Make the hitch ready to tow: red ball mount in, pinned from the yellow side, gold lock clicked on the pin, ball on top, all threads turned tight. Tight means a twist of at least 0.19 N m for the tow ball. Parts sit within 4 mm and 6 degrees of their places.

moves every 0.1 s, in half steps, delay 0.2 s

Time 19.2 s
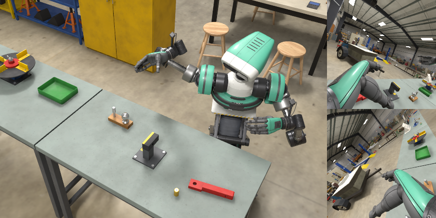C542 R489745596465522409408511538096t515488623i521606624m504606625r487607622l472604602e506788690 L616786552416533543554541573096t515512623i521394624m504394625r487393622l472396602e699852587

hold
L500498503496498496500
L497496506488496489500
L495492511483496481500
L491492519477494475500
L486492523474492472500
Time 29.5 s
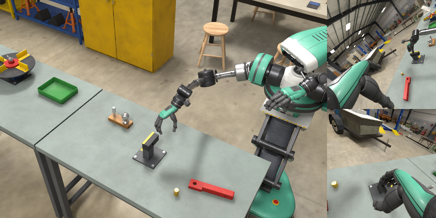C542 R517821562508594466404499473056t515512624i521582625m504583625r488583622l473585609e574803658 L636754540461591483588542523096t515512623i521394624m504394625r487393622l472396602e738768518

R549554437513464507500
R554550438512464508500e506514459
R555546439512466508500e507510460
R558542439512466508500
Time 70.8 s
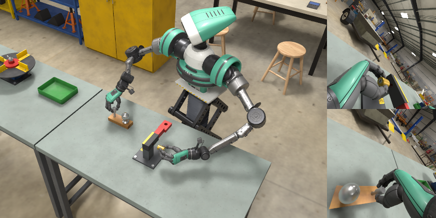C542 R437850639501600500412501452015t515529625i524559626m506560626r490540567l478539560e462814736 L509843555415499553553500585018t516471624i524439626m507437625r490457556l478458551e631805575

Rt502518495i498495497m499493496
Rt501513496i499495498m499495497r500500497l501500497
Rt501514496i499493498m499493497r500500497l501500497
Rr500500497 Lt502481494m499508497
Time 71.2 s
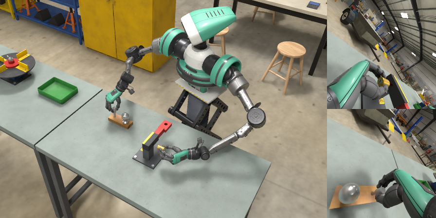C542 R437851639501600500412501452013t515530624i524558625m506559625r490540564l479539558e462814736 L509843555415499553553500585018t516471624i524439626m507437625r490457556l478458551e631805575

R501496501m500492497r500500497l501500498
R501488501i498492497r500500497l500500498
R500476500t501514496l500500498
R500470500t501515496r500501497l500500498
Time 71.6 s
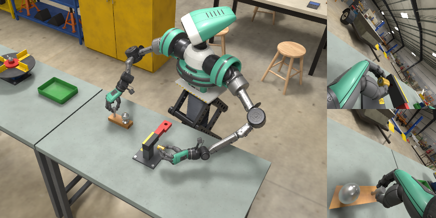C542 R437850639501600500412501452013t515531624i525558626m506559625r490540561l479539555e462814736 L509843555415499553553500585018t516471624i524439626m506437625r490457556l478458551e631805575

R500468500l500501498
R501466501t501517495i498492497m500491497
R499460499500500497500t502518494i498491497m500491496r500501499
R494458489497502489500l500501499
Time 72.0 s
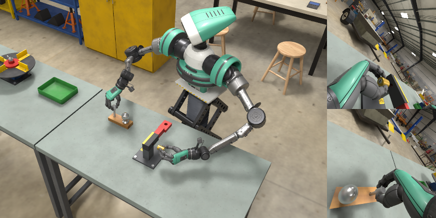C542 R437845639501600500412501452013t515531624i524558625m506559625r490540558l479540552e461813735 L509843555415499553553500585018t516471624i524439626m506437625r490457556l478458551e631805575

R491460478494504478500r499501499
R488464458491506469500r499501499l500501499
R486470440488506466500e488502434
R487478427486506465500e491502425
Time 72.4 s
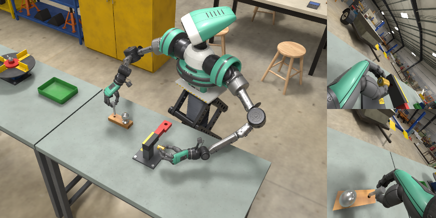C542 R437838636509600498412507453012t516531624i524558626m506559626r490541557l478541552e460812731 L509843555415499553553500585018t516471624i524439626m506437625r490457556l478458551e631805575

R488484422486506465500r500502499
R492490424486506465500
R497496425486506465500
R502500428486508465500
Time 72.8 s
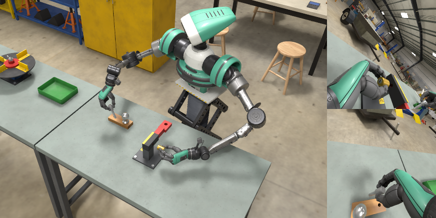C542 R434832620536592487415528456012t516531624i524558626m506559626r490543556l478542551e458813712 L509843555415499553553500585018t516471624i524439626m506437625r490457556l478458551e631805575

R507502432485508466500
R513506437485508466500
R517508442485508466500 Lt501482494i498510496
R524512446484508465500
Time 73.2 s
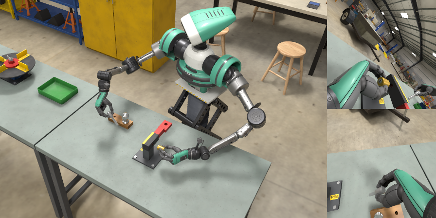C542 R436832604558578476422544456012t516531624i524558626m506559626r490543556l478542551e460813699 L509843555415499553553500585018t516471624i524439626m506437625r490457556l478458551e631805575

R529512453482506466500
R536516459482506466500
R540516464484508468500
R545520471484508468500
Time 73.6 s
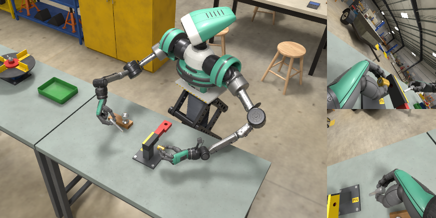C542 R442834593574558466433558454012t516531624i524558626m506559626r490543556l478542551e465816692 L509843555415499553553500585018t515471624i524440625m506437625r490457556l478458551e631805575

R549520475482506466500
R555524480481506465500
R559524484482506466500
R561524489484506468500
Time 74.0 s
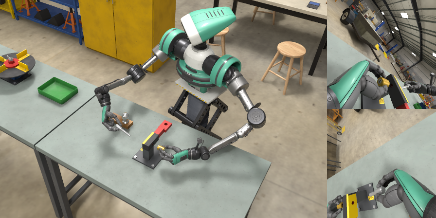C542 R452838586583534456446567449012t516531624i524558626m506559626r490543556l478542551e471824691 L509843555415499553553500585018t515471624i524440625m506437625r490457556l478458551e631805575

R561524489482506469500
R549520492485506475500
R535514492490504482500 Lt503482495
R520508494493502490500
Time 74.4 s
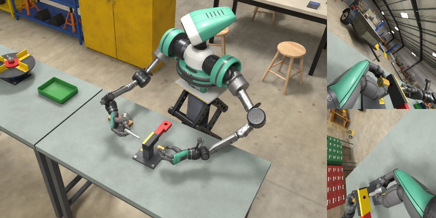C542 R464842583586509449459571443012t516531624i524558626m506559626r490543556l478542551e480834693 L509843555415499553553500585018t515471624i524440625m506437625r490457556l478458551e631805575

R513506495496500493500
hold
R503500500
hold
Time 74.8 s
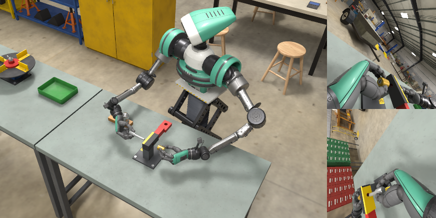C542 R468843582585500448463571440012t516531624i524558626m506559626r490543556l478542551e482836693 L509843555415499553553500585018t515471624i524440625m506437625r490457556l478458551e631805575

hold
hold
R504500496499502499500e494498506 L500498500499504499500
R510500490499504499500e496498507 L501498501499506499500
R514500488e496498504
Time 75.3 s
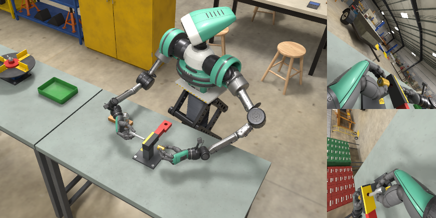C542 R469844581585499448464571440012t516531624i524558626m506559626r490543556l478542551e482836694 L509843555415500553553500585018t515471624i524440625m506437625r490457556l478458551e631805575

R518500490e497498503 L501498501500502500500
R517500491 L500498500
R514498491 Lt504481494
R511498494
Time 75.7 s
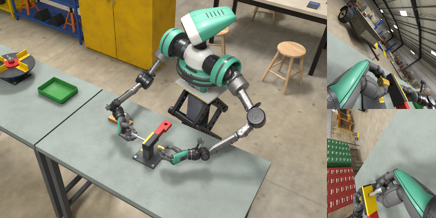C542 R472844579585499447463571440012t516531624i524558626m506559626r490543556l478542551e482835694 L509843555417500555555500583018t515471624i524440625m506437625r490457556l478458551e631804575

Rt501517495i497490496
hold
hold
hold
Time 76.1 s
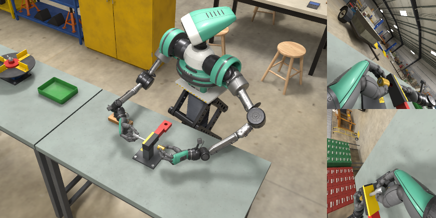C542 R473844578585499447463571440013t515531624i524558626m506559626r490543556l478542551e482836694 L509843555417500555555500583018t516471624i524439625m506437625r490457556l478458551e631804575

hold
L500498503
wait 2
L500498500
hold
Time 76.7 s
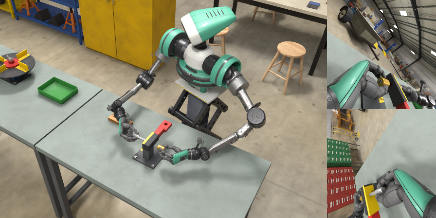C542 R473844578585499447463571440013t515531624i523558625m506559625r490543556l478542551e482836694 L509843555417500555555500583018t516471624i524439625m506437625r490457556l478458551e631804575

R503500500
R517500491
R531498482e500500497 Lt502481494
R538498478e494496497
R536498476e498496496
R532498481e501498493
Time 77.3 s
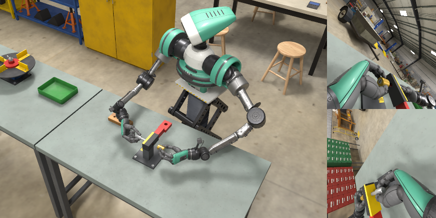C542 R478844575585499447463571440013t515531624i523558625m506559625r490543556l478542551e482835693 L509843555417500555555500583018t516471624i524439625m506437625r490457556l478458551e631804575

R524498487e498498496
R511500494e497498500
R504500498
hold
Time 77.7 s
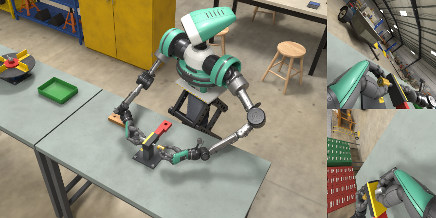C542 R483844572585499447463571440013t515531624i523558625m506559625r490543556l478542551e482835692 L509843555417500555555500583018t516471624i524439625m506437625r490457556l478458551e631804575

hold
L494498506500498500500
L489500509
L485500510500498500500
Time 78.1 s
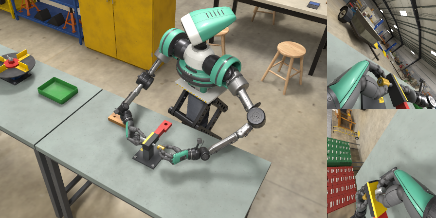C542 R483844572585499447463571440013t515531624i523558625m506559625r490543556l478542551e482835692 L509843556416500555555500584018t516471624i524439625m506437625r490457556l478458551e631804575

L485498510
L485498510
L485498510
L485498510
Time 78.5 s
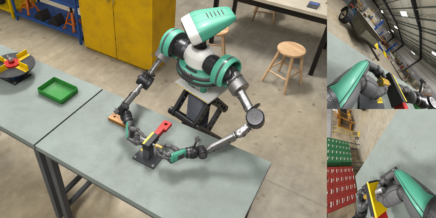C542 R483844572585499447463571440013t515531624i523558625m506559625r490543556l478542551e482835692 L505843558416500554554500584018t516471624i524439625m506437625r490457556l478458551e629806575

L485498510
hold
L497498503
hold
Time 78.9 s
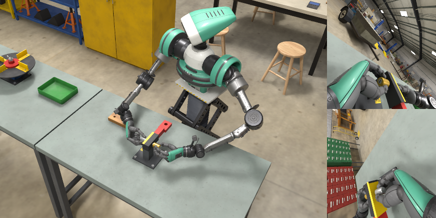C542 R483844572585499447463571440013t515531624i523558625m506559625r490543556l478542551e482835692 L503843559416500554554500584018t516471624i524439625m506437625r490457556l478458551e628808575

hold
R501498499t503527489i498486494m499487494r500499501 Lt503472489i497515494m500512495l500500501
Rt504537482i497481491m499482490 L499498501t504464484i496519492m500516492
R504498498t505538481m499481490 L497500503
R504498498i495481492m498480490r500501499 L497500503t504463483i496521492m499518492
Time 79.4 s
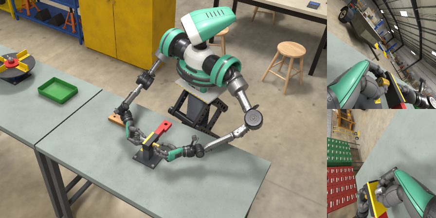C542 R483844571585499447463571440012t515531624i524557625m506559625r490543556l478542551e482835692 L503843559416500554554500584017t516471624i524440625m506437625r490457556l478458551e628808575

R506498497i493484493m496478489 L494498503
R507504498t505533484i493488495m502477488 L494500503l500500499
R510504496 L490500504
R514504491m498476487e496496499 L486502509
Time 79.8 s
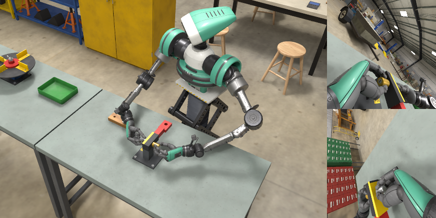C542 R484843571584499446462571440007t515535623i526552624m507563627r490543556l478542551e482835692 L502842560416500554554500584016t514470624i526442625m507437625r490457556l478458551e628808575

R520506491i497489495m497473485e492494500 L483502512500500500500t506463483
R524508495t500531485i499490496m497472485e494496500 L481500515
R524506501t499528485i498485493m498479491e500502500 L479498516t505463483i494516493
R524502504 L479498519
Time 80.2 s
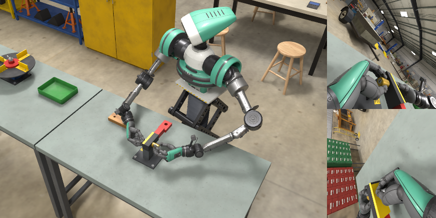C542 R484844569584500445462570440000t522544621i523553625m507556623r490543556l478542551e480833691 L501843560415500553553500585016t515471624i526443625m507438625r490457556l478458550e627809575

Ri495482492
Rt498525486i498481491m499481490
R523502505
L488502513
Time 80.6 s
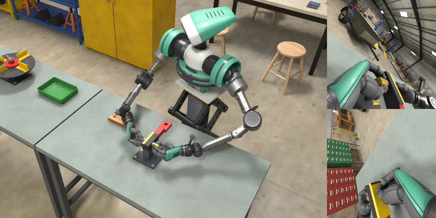C542 R484844568584500445461570441000t523545621i521553625m506556625r490543556l478542551e480833691 L500842560415500553553500585015t516471624i523443625m507439624r490457556l478458550e627809575

R521502507m500480490
R516500510 L497502509
R509500514m500480490 L504502504
R507500513t497526485 L507502501
Ri496480491 L511502500
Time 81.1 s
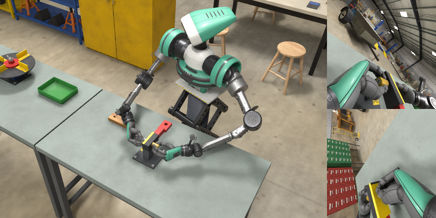C542 R484844569584500446462571440000t523545621i523554625m505556625r490543556l478542551e480833692 L500842560416500554554500584015t516471624i523443625m507439624r490457556l478458550e627809575

Rm499479488 L511502500
hold
Rm498478488
hold
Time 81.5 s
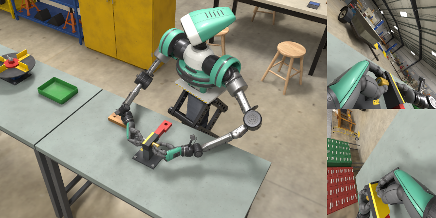C542 R484844569584500446462571440000t523546621i524554626m506557626r490543556l478542551e480833691 L500842560416500554554500584015t516470624i523442625m507439624r490457556l478458550e627809575

R506500511t497526485
R502498507 L510502498
R492496506m497478488
R478496512i495479490m497478488
R467496523 Li497518492m498518491
R464496532i495478490
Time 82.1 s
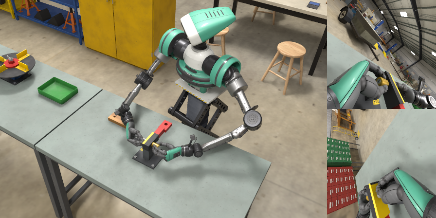C542 R483843569585500447462571440000t522547621i524554626m507555626r490543556l478542551e479832691 L501842560416500554554500584015t516470624i523442625m507438625r490457556l478458550e627809575

R468496531
R481494520
Rt502524486m499495497
Ri495477489m500499500
